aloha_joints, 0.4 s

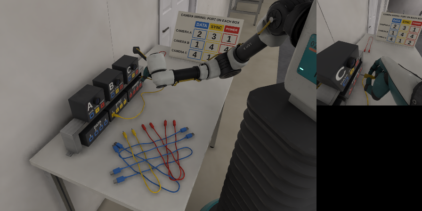R joints 0 39 95 -8 -100 141, 370 -589 122, 38 -35 -86, -68 -73 0, 2, tips 17 34 106, 18 57 109, 7 45 63, -10 43 56, -22 42 51. Torso joints 452. Base. Camera 621 358 722, -26 -74 -62, -95 32 1
[-0.005, 0.672, 1.660, -0.143, -1.752, 2.459, 0.02, 0.017, 0.034, 0.106, 0.018, 0.057, 0.109, 0.007, 0.045, 0.063, -0.010, 0.043, 0.056, -0.022, 0.042, 0.051, 0.452, 0.000, 0.000, 0.000]

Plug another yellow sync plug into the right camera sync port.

[0.022, 0.669, 1.617, -0.145, -1.728, 2.440, 0.00, 0.018, 0.040, 0.104, 0.019, 0.051, 0.106, 0.007, 0.045, 0.063, -0.010, 0.043, 0.056, -0.021, 0.042, 0.051, 0.452, 0.000, 0.000, 0.000]
